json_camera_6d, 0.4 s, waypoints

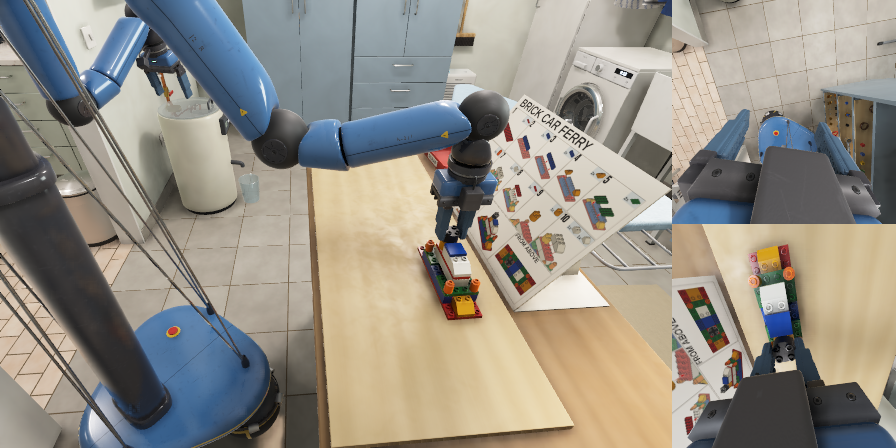R 218 13 680, -2 79 61, -100 4 -8, 30. L -513 -418 1133, 6 65 75, 96 16 -21, 94. Base. Camera 531, 2 -79 -61
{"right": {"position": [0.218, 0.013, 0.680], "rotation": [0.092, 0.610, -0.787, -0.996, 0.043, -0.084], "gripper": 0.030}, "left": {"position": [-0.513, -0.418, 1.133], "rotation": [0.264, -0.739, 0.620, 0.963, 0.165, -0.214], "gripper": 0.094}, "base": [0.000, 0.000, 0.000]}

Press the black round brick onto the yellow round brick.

{"right": {"position": [0.217, 0.019, 0.686], "rotation": [0.092, 0.611, -0.786, -0.995, 0.039, -0.086], "gripper": 0.000}, "left": {"position": [-0.513, -0.418, 1.133], "rotation": [0.264, -0.739, 0.620, 0.963, 0.165, -0.214], "gripper": 0.094}, "base": [0.000, 0.000, 0.000]}
